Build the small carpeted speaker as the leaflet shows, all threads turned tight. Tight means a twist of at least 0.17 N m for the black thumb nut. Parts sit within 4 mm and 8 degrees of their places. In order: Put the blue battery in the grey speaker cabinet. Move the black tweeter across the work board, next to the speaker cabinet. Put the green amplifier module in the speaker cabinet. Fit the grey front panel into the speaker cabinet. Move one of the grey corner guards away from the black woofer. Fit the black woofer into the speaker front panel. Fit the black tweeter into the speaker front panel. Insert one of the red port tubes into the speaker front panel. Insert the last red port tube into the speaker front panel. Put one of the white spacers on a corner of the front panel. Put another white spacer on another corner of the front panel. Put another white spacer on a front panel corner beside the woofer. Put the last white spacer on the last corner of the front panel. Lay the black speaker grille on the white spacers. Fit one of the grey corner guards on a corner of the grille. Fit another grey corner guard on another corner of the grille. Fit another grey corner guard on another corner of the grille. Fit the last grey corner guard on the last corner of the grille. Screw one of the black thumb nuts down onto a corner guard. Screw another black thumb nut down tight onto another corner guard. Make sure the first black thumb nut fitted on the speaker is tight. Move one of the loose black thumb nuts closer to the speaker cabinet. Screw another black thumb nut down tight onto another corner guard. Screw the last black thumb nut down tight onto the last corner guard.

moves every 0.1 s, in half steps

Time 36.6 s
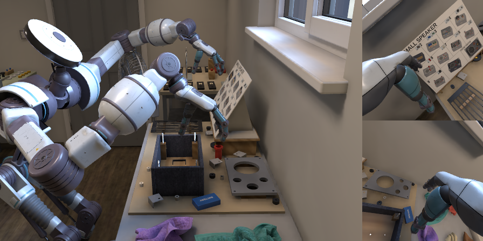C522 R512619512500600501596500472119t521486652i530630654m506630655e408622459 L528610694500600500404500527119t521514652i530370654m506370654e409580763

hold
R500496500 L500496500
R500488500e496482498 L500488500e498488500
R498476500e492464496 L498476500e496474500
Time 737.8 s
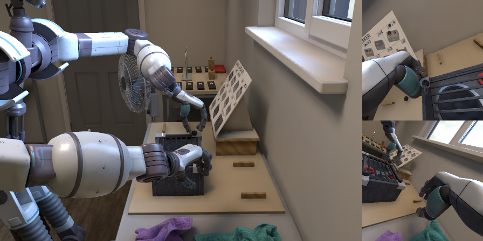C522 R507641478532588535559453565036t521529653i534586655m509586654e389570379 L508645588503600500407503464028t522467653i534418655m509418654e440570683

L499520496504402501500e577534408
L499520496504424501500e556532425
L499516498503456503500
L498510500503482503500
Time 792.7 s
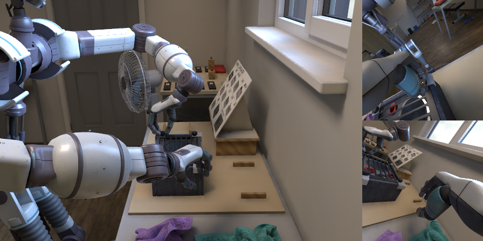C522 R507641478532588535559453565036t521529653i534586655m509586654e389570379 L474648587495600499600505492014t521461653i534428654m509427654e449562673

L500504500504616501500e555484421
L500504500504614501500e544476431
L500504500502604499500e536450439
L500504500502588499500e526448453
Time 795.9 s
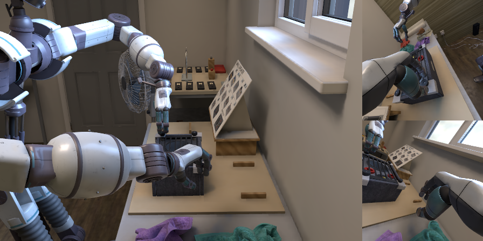C522 R507641478532588535559453565036t521529653i534586655m509586654e389570379 L474645588500600497478503597029t521467653i534418655m509417654e415552703

L498500500499462498500e476498513
L496502499500468498500e478518515
L498500500500470498500
L500498500500470500500
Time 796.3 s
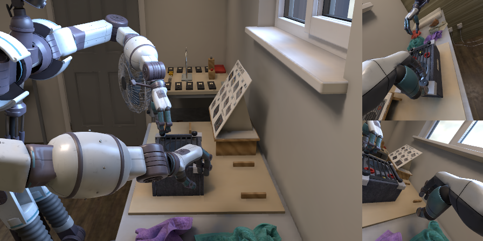C522 R507641478532588535559453565036t521529653i534586655m509586654e389570379 L474645588501600498455503589029t521467653i534418655m509417654e411553705

L498498500498470500500
L498500500500468500500
L498502500500466498500
L499506498500462498500
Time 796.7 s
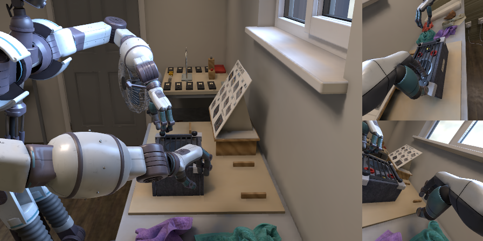C522 R507641478532588535559453565036t521529653i534586655m509586654e389570379 L474645587502600498435503576029t521467653i534418655m509417654e408556706

L500510498500458500500e505520497
L500514498500456500500e509522496
L500518500500456498500e515524491
L498516500499470498500
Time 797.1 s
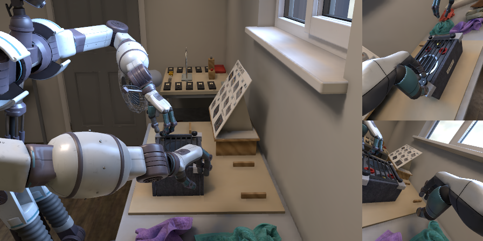C522 R507641478532588535559453565036t521529653i534586655m509586654e389570379 L473648587502600498415503552029t521467653i534418655m509417654e410561705

L498510500500486500500
L498504500500496500500
hold
hold
hold
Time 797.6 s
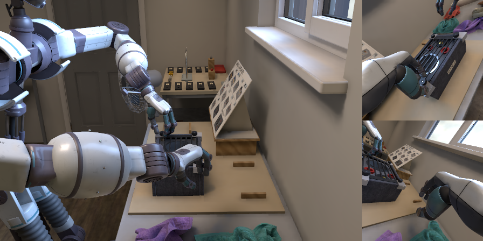C522 R507641478532588535559453565036t521529653i534586655m509586654e389570379 L473649587503600498413503549029t521467653i534418655m509417654e411562705

L502502500t500497501i500504500m500503501
L502504500t500496501i500505500m500504501
L502504500500502500500t500495500i500506500m500505500
L502506500500504500500t500494500i500506500m500506500
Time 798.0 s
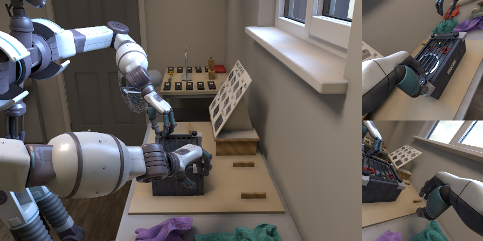C522 R507641478532588535559453565036t521529653i534586655m509586654e389570379 L474649587503600498413503550021t521464654i534423655m509422655e411562705

L502506500500504500500t500493500i500501500m500506500
L501504502500508500500t500494500m500501500
L501504502500520500500t500498499i500502499m500502499
L501504502500534500500t500493498i499507499m500505498
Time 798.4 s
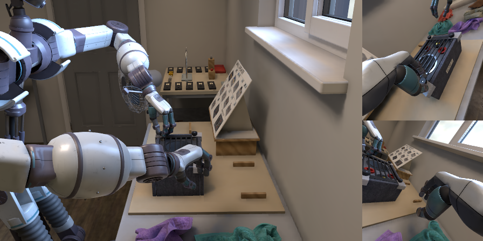C522 R507641478532588535559453565036t521529653i534586655m509586654e389570379 L474649587502600498419503559017t522461654i534423655m509424655e410561705

L501504502500542500500t500487496i499510498m500508497
L500504502500544500500t500482495i498512497m500510496
L500502502500542500500t500482494i498510496
L500502502500538500500
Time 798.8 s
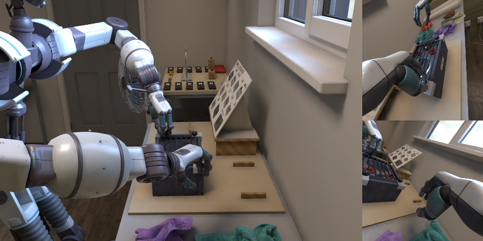C522 R507641478532588535559453565036t521529653i534586655m509586654e389570379 L474649587502600498441503581013t522459653i534426655m509425655e410557706

L501502502500534500500
L501502502500532502500e507496498
L501502502500530502500
L501502502500530500500
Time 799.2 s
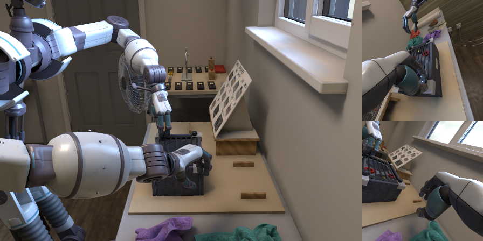C522 R507641478532588535559453565036t521529653i534586655m509586654e389570379 L474649587501600497461503592013t522459653i534425655m509425655e412555704

L501502502500530500500
L501502502500532500500
L501502502500538500500
L502500500500546502500
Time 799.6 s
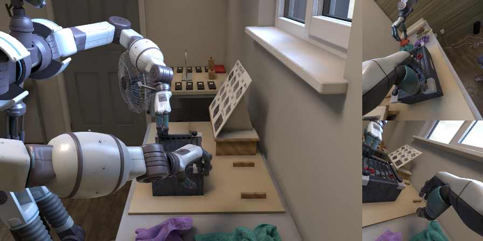C522 R507641478532588535559453565036t521529653i534586655m509586654e389570379 L474649587501600497486503599013t522459653i534425655m509425655e414556703

L502500500500560502500e539514477
L502500500500576502500
L502500500502592500500e575514448
L502500499502606500500
